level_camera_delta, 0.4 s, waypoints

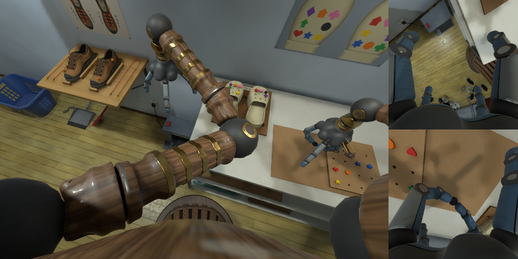R 575 752 334, 0 100 0, -74 0 67, 19, tips 0 -18 163, 137 0 165, 0 20 163, -137 0 165. L -110 597 537, 0 100 0, 100 0 -4, 195, tips 0 110 179, 110 0 179, 0 -110 179, -110 0 179. Base. Camera 855, 0 87 48, 100 0 0

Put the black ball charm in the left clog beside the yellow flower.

R433484576501480500496t500501499m500499499r500500500 L500500500 B500500500
